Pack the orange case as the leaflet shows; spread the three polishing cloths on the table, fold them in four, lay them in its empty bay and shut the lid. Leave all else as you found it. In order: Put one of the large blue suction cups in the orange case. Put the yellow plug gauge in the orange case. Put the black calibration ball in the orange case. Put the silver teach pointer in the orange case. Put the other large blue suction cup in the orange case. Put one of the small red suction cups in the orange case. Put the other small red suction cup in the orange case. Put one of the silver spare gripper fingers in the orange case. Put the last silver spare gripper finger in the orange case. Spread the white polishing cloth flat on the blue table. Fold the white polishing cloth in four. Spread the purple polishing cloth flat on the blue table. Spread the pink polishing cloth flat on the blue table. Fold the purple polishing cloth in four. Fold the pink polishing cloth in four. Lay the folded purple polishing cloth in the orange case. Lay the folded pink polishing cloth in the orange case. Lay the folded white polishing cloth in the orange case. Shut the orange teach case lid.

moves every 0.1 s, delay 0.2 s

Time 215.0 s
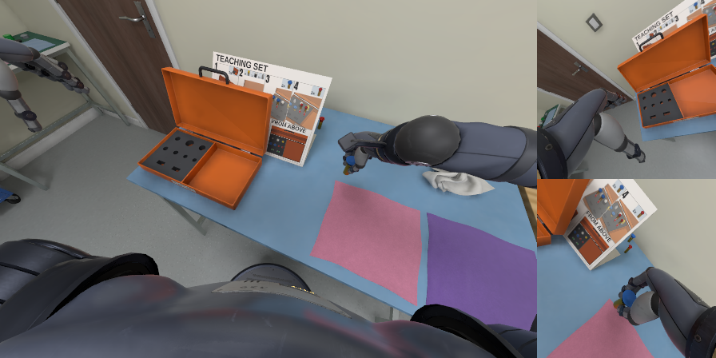C557 R556601325500600500506500600010t515532624i524557626m506556625r490543556l478542551e629548266 L397557327500600500485500401096t515512623i521394624m504394625r487393622l472396602e362565256 E509557

R550496502
R550496502
R538496501
R518498500
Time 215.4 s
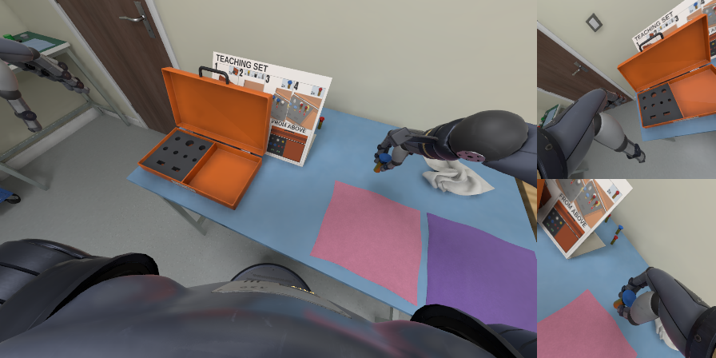C557 R578599326500600500506500600010t515532624i524557626m506556625r490543556l478542551e636550246 L397557327500600500485500401096t515512623i521394624m504394625r487393622l472396602e362565256 E509557

R504500500
hold
hold
hold
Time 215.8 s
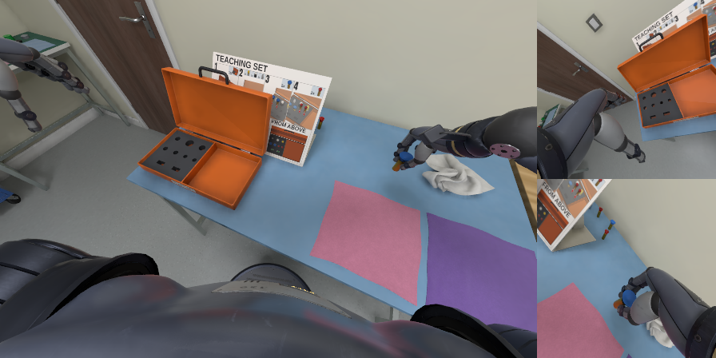C557 R588599326500600500506500600010t515532624i524557626m506556625r490543556l478542551e637551238 L397557327500600500485500401096t515512623i521394624m504394625r487393622l472396602e362565256 E509557

Li501500500r500508501l500501501
Li502500500m501500500r500538496l502520507
Lm502500500r502563471l505552498
Li502500500r502554450l507562471
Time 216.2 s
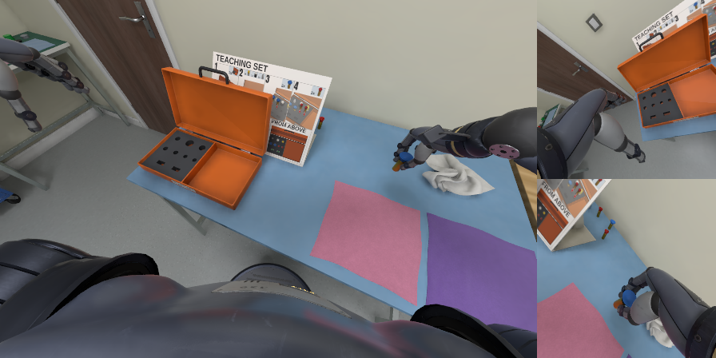C557 R588599326500600500506500600010t515532624i524557626m506556625r490543556l478542551e637551238 L397557327500600500485500401096t515512623i521394624m504394625r487395622l472396602e362565256 E509557

Lr502527451l505541452
Lr501505473l502514462
Ll500500482
Lr500499497
